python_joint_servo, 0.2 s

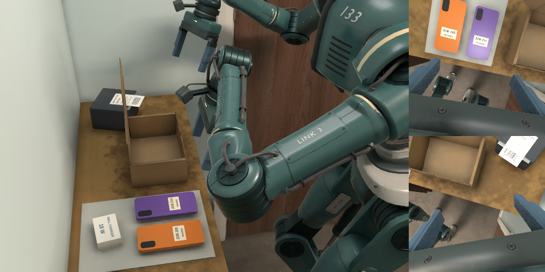R joints 16 47 -1 118 64 -98 -13, 438 -306 975, 33 28 -90, 65 -76 0, 110. L joints 65 24 -78 120 54 -105 100, 387 55 947, 29 5 -96, 22 -98 1, 110. Torso joints 432. Base. Camera 351 867 1571, 3 -81 -59, -100 -4 0
right.servo_j([0.277, 0.820, -0.009, 2.057, 1.120, -1.714, -0.232])
right.gripper.move(0.110)
left.servo_j([1.138, 0.424, -1.359, 2.102, 0.936, -1.838, 1.748])
left.gripper.move(0.110)
torso.move(0.432)
base.move(0.000, 0.000, 0.000)

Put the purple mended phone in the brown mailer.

right.servo_j([0.272, 0.822, -0.004, 2.066, 1.121, -1.715, -0.228])
left.servo_j([1.138, 0.425, -1.359, 2.110, 0.935, -1.840, 1.753])
base.move(0.018, -0.001, -0.012)
